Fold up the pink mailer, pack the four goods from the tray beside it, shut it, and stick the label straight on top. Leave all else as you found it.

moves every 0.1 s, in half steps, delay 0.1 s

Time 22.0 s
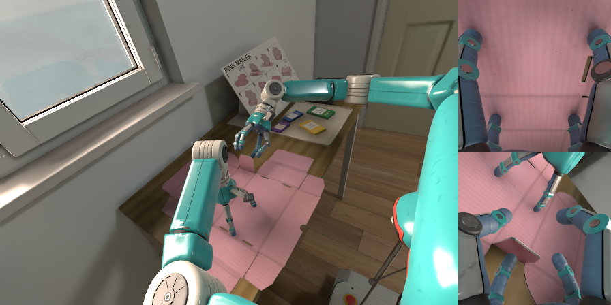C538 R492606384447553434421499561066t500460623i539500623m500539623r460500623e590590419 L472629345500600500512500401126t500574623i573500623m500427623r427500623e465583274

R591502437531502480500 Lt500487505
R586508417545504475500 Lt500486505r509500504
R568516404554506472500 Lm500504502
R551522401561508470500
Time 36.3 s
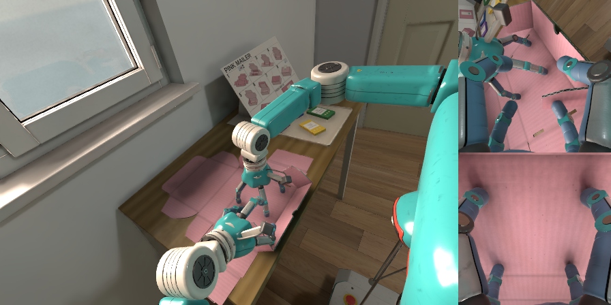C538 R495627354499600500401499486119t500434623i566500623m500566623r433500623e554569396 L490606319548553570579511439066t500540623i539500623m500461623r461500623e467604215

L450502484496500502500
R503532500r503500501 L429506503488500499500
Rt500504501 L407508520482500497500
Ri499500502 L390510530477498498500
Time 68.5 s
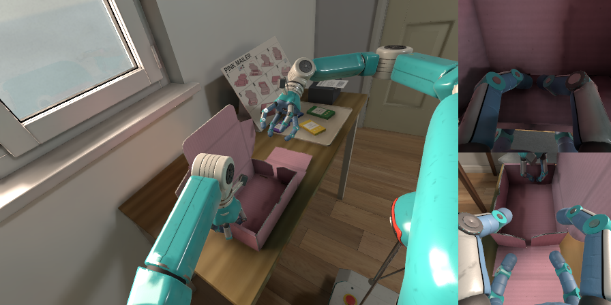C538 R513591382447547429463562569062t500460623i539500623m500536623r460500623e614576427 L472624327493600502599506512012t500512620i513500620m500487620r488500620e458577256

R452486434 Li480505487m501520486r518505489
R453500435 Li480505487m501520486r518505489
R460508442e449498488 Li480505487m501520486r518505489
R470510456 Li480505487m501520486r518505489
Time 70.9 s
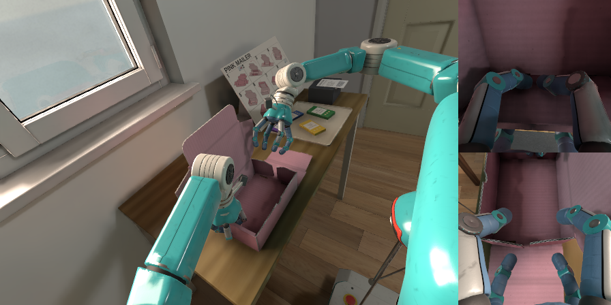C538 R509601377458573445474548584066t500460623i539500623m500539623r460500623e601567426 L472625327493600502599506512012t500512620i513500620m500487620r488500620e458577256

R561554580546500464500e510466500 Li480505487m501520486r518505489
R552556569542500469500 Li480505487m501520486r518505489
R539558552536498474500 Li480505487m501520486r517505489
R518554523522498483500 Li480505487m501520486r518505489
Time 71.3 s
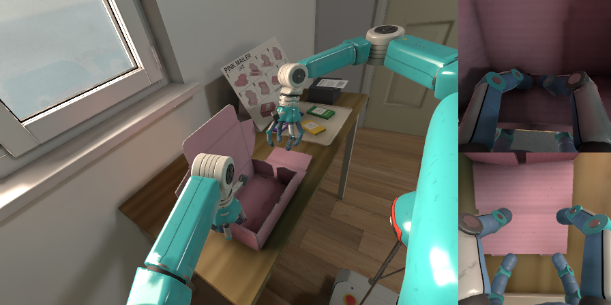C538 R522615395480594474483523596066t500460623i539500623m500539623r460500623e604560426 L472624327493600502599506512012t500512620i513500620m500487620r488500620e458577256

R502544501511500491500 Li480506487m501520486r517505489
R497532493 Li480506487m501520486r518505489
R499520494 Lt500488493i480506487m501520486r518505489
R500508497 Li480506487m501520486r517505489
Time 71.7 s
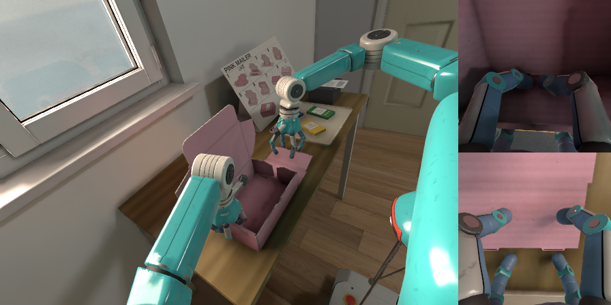C538 R524625398488598485484513598066t500460623i539500623m500539623r460500623e600563425 L472625327494600502599506512012t500512620i513500620m500487620r488500620e458577256

Li480506487m501520486r517505489
R501502498m500501500r501500500 Li480506487m501520486r517505489
Li480506487m501520486r517505489
R500502497 Li480506487m501520486r517505489
R494502491 Li480506487m501520486r517505489
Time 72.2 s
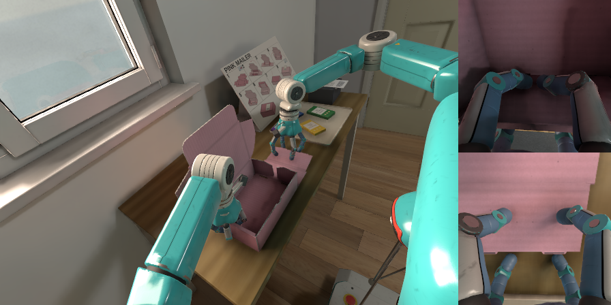C538 R524626398488598485484513598066t500460623i539500623m500539623r460500623e600564425 L472625327493600502599506512012t500512620i513500620m500487620r488500620e458577256

R492502484499500502500r501500501 Li480506487m501520486r517505489
R490500483497500505500 Li480506487m501520486r517505489
R493498485490500507500r501500501 Li480506487m501520486r517505489
R499496494481500513500m500500501 Li480506487m501520486r517505489
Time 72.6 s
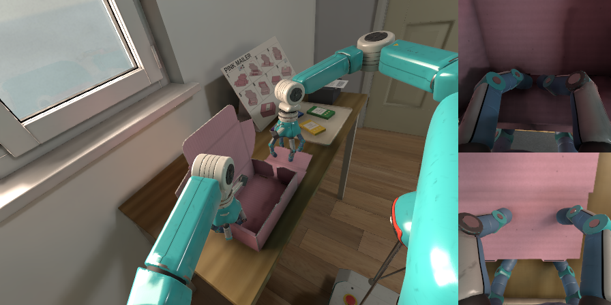C538 R522626396487598484484514598067t500460623i539500623m500541623r460500623e599564425 L472625327493600502599506512012t500512620i513500620m500487620r488500620e458577256

R503494500472500522500 Li480506487m501520486r517505489
R506494502464500526500 Li480506487m501520486r517506489
R507494505463498528500 Li480506487m501520486r517506489
R508494506463498528500m500499500e553526505 Li480506487m501520486r517506489
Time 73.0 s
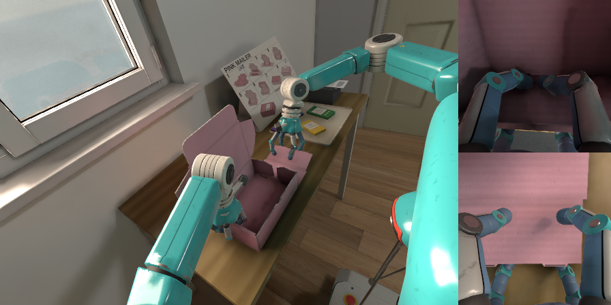C538 R522624396475591467481528594067t500460623i539500623m500541623r461500623e607568427 L472625327493600502599506512012t500512620i513500620m500487620r488500620e458577256

R508494506464500526500 Li480506487m501520486r517506489
R507494507463500525500 Li480506487m501520486r517506489
R507492507464500526500r499500500 Li480506487m501520486r517506489
R507486505468500524500 Li480506487m501520486r517506489
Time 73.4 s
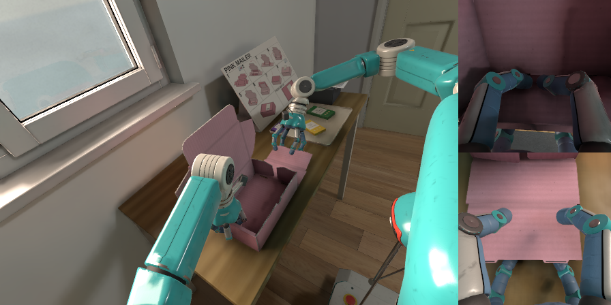C538 R524623397460573445473548584066t500460623i539500623m500539623r461500623e617574427 L472625327493600502599506512012t500512620i513500620m500487620r488500620e458577256

R504480505472500522500r499500500 Li480506487m501520486r517506489
R502472501477500518500 Li480506487m501520486r517506489
R501464498482500514500 Li480506487m501520486r517506489
R497452493489500509500 Li480506487m501520486r517506489
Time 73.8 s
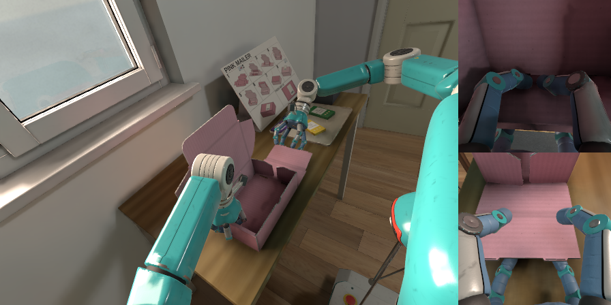C538 R524619398449553432465559572066t500460623i539500623m500539623r461500623e623581427 L472625327493600502599506512012t500512620i513500620m500487620r488500620e458577256

R492444487495500504500 Li480506487m501520486r517506489
R486434478 Li480506487m501520486r517506489
R481430472 Li480506487m501520486r517506489
R472430463e473468503 Lt500488493i480506487m501520486r517506489
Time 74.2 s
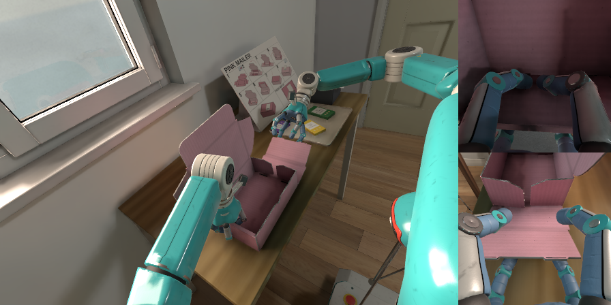C538 R522607395448547429462562569067t500460623i539500623m500540623r460500623e623578427 L472624327494600502599506512012t500512620i513500620m500487620r488500620e458577256

R468434452e469470502 Li480506487m501520486r517506489
R463442444e460476501 Li480506487m501520486r517506489
R458454438e454484499 Li480506487m501520486r518506489
R452464434e443486497 Li480506487m501520486r518506489
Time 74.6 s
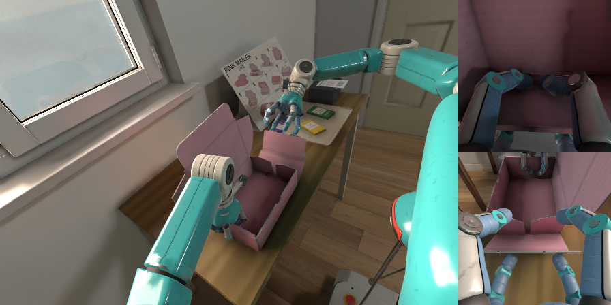C538 R515594386448547429462562569067t500460623i539500623m500540623r460500623e616572427 L472625327494600503599506512012t500512620i513500620m500487620r488500620e458577256

R451476431 Li480506487m501520486r518506489
R451492431 Li480506487m501520486r517506489
R454506438m500499500 Li480506487m501520486r517506489
R463510449 Li480506487m501520486r517506489
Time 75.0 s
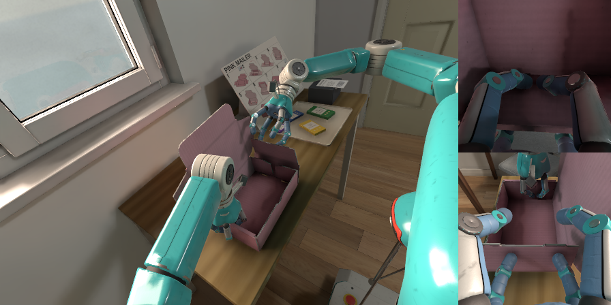C538 R505589371448547429462562569067t500460623i539500623m500540623r460500623e603570426 L472625327494600503599506512012t500512620i513500620m500487620r488500620e458577256

R475508463 Li480506487m501520486r517506489
R490504480m500499500 Li480506487m501520486r517506489
R497502493 Li480506487m501520486r517506489
Li480506487m501520486r517506489
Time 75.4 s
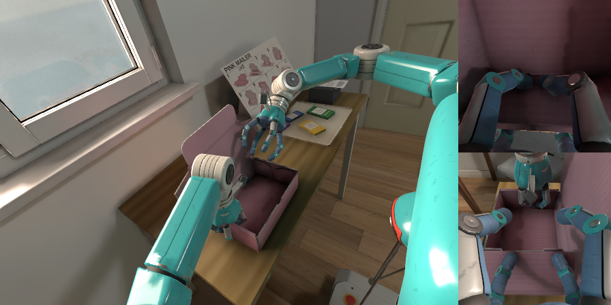C538 R499591363448547429462562569067t500460623i539500623m500540623r460500623e595571424 L472625327493600502599506512012t500512620i513500620m500487620r488500620e458577256

Li480506487m501520486r517506489
R502494501 Li480506487m501520486r517506489
R511488513505502496500r501500499 Li480506487m501520486r517506489
R523478526510502493500 Li480506487m501520486r517506489
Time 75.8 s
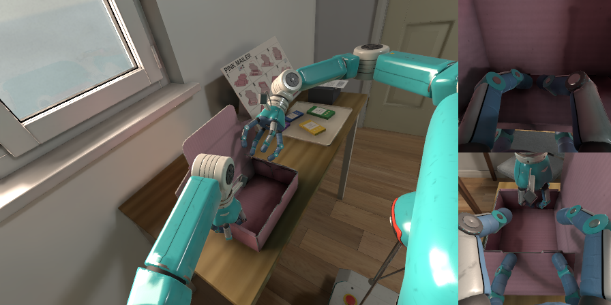C538 R499591363448548429462562569066t500460623i539500623m500539623r460500623e595571424 L472625327493600502599506512012t500512620i513500620m500487620r488500620e458577256

R536468546516500487500m500501500e530450506 Li480506487m501520486r517506489
R551468563523498482500e540444506 Li480506487m501520486r517506489
R564488580528500481500r499500501e550456506 Li480506487m501520486r517506489
R570512591528500481500e554470507 Li480506487m501520486r517506489
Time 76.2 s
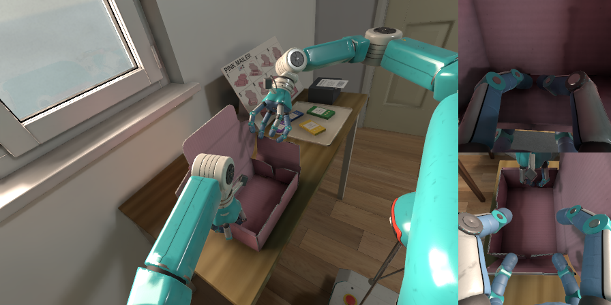C538 R508586375454563437469555578066t500460623i539500623m500540623r461500623e601561426 L472625327493600502599506512012t500512620i513500620m500487620r488500620e458577256

R570532594527500480500e554482504 Li480506487m501520486r517506489
R568546590524500480500e552490503 Li480506487m501520486r517506490
R564562582523500482500 Li480506487m501520486r517506489
R555576574520500485500 Li480506487m501520486r517506489
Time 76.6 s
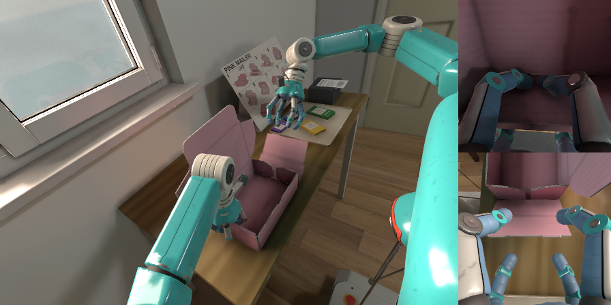C538 R523595396464580452476542588067t500460623i539500623m500540623r460500623e614557427 L472625327493600502599506512012t500512620i513500620m500487620r488500620e458577256

R540596551514500490500 Li480506487m501520486r517506489
R520600524504500498500 Li480506487m501520486r517506489
R490566486487500511500 Li480506487m501520486r517506489
R466520454472500522500 Li480506487m501520486r517506489
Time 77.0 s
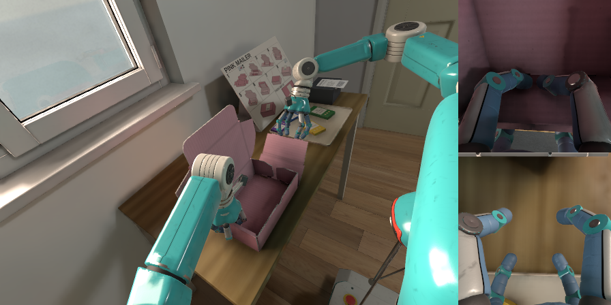C538 R530616405467584457478538590067t500460623i539500623m500540623r460500623e619562427 L472625327493600502599506512012t500512620i513500620m500487620r488500620e458577256

R459486441464498526500e492534501 Li480506487m501520486r517506489
R459468441464500526500 Li480506487m501520486r517506489
R459460441472500522500 Li480506487m501520486r517506489
R456462437480500515500 Li480506487m501520486r517506489
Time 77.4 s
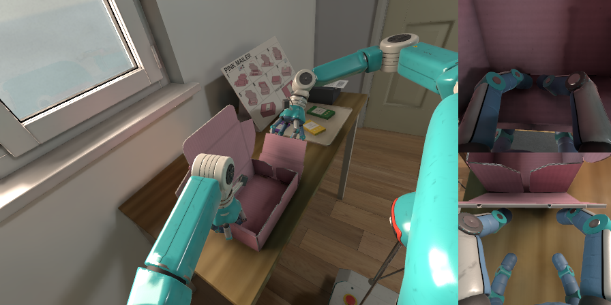C538 R520612392454563438469554578067t500460623i539500623m500540623r460500623e618570428 L472625327493600502599506512012t500512620i513500620m500487620r488500620e458577256

R453468435489500509500 Li480506487m501520486r517506490
R455476436498500503500 Li480506487m501520486r517506490
R459492441504500498500e447486495 Li480506487m501520486r517506489
R463506449510500493500 Li480506487m501520486r517506489
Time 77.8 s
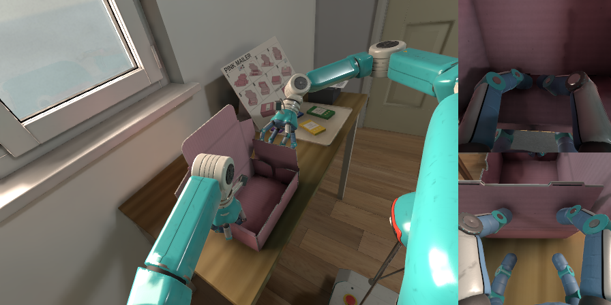C538 R510606378451557434466558574066t500460623i539500623m500540623r460500623e609572427 L472625327493600502599506512012t500512620i513500620m500487620r488500620e458577256

R470510459520500485500i501500500 Li480507487m501520486r517506489
R480510469529500479500 Lt500487492i480507487m501520486r517506489
R488508479535500476500 Li480507487m501520486r517506489
R493508485536500474500i503500500 Li480507487m501520486r517506489
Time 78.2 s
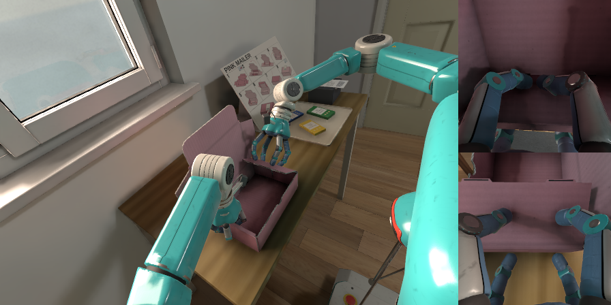C538 R505609371459572445473548583066t500460623i538500623m500540623r460500623e596565425 L472625327493600502599506512012t500512620i513500620m500487620r488500620e458577256

R496508492536500474500 Li480507487m501520486r517506489
R496508492533500474500i503500501 Li480507487m501520486r517506489
R496510492534502473500 Li480507487m501520486r517506489
R496514492536502474500e434462455 Li480507487m501520486r517506489
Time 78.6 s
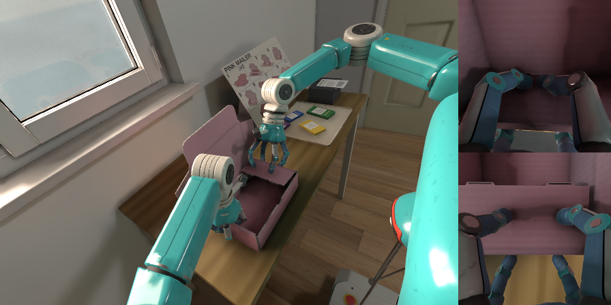C538 R503612369474590466480530593066t500460623i540500623m500540623r460500623e584555419 L472625327493600502599506512012t500512620i513500620m500487620r488500620e458577256

R496512495529500479500e447468460 Li480507487m501520486r517506489
R500508497520500485500 Li480507487m501520486r517506490
R501506498511500491500 Li480507487m501520486r517506490
Li480507487m501520486r517506489
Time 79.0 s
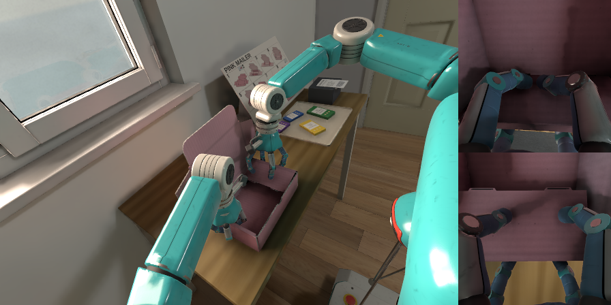C538 R503615369487598485484513598066t500460623i541500623m500540623r460500623e573548411 L472625327493600502599506512012t500512620i513500620m500487620r488500620e458577256

Ri499500500 Li480507487m501520486r517506489
Li480507487m501520486r517507489
R503504500497500500500t500505500i495500500m500495500r505500500 Lt500491495i485504491m501515491r512503493
R502522501491500506500 Lt500497499i496502498m500505498r504501499
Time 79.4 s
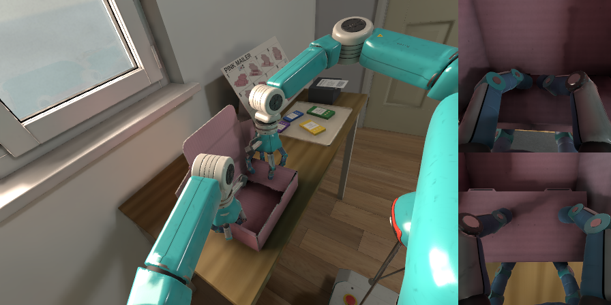C538 R503615369488598485484513598065t500461623i541500623m500539623r461500624e572548410 L472625327493600502599506512012t500512620i513500620m500487620r488500620e458577256

R502536501487498508500t500505500m500495500r505500500 Lt500501500i501500500m500499500r499500500
R503532502498498503500t500505500i495500500m500501500r500500499 Lt500502500i502500500m500498500r498500500
R503522502510500497500t500505499i492500498m500492498r509500498 L501494498501500498500t500503500i503500500m500497500r497500500
R503512500516502494500t500505499i492500498m500491498r509500498 L502482494506498495500t500505500i505500500m500495500r495500500
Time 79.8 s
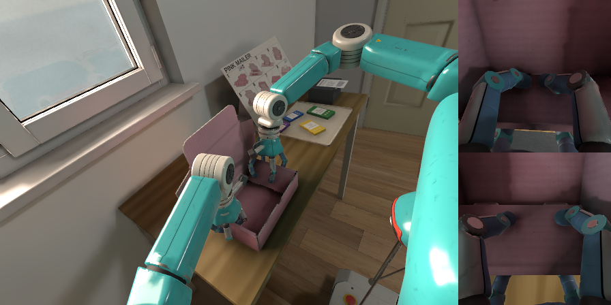C538 R503621369485597481483516597058t500465623i537500623m500536623r464500623e574552413 L472624327494600502599506512016t500514621i514500620m500485620r486500621e458577256

R503506502515502496500t500506499i492500498m500490498r510500498 L503464492511496491500t500517501i517500502m500483502r482500501
R503500502512500496500t500507499i493500499m500492499r508500499 L504442488512496486500t500525501i525500502m500477502r477500501
R503500502511500495500t500508498i492500498m500492498r508500498 L512430486514498480500t500519502i520500502m500481502r481500502
R502500501510500497500t500509498i491500498m500492498r509500498 L534432490523502472500
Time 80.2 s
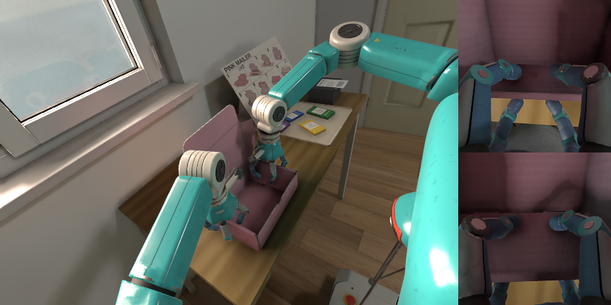C538 R504623370488599491484507598044t500470622i530500622m500528622r472500622e571551410 L473615326502599510599496515053t500534622i532500622m500468622r468500622e457575251

R502498501510500497500t500509498i490499498m500491498r510499498 L561446494536502464500r495500501
R503496502507500497500t500508498i491499498m500490497r511499497 L584472503545500461500e500538441
R504496501504500498500t500509498i490499498m500489497r512499497 L597492512551500460500
R506498502504500498500t500509497i488499496m500488496r513499495 L602494526553502459500
